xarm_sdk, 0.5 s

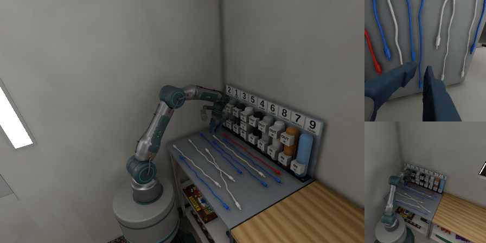R 566 162 108, -27 16 -95, -91 29 30, 21. Base. Camera -53 -887 867, 33 82 -48, 89 -43 -13
arm.set_servo_cartesian([566.1, 161.5, 107.7, 162.2, 4.1, -108.9])
arm.set_gripper_position(197)
base.move(0.0, 0.0, 0.0)

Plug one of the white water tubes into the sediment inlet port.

arm.set_servo_cartesian([637.0, 212.8, 66.7, 162.3, 0.2, -90.9])
base.move(0.3, 0.0, 0.0)
